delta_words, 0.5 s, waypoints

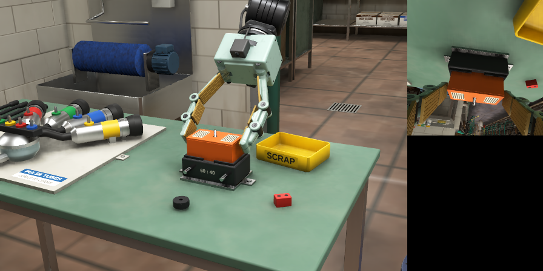R 12 338 901, -38 61 -70, 88 -1 -48, 117. Camera 424, -1 35 94, 100 4 0

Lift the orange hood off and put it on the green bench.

R down 5 away 1 tipaway 0
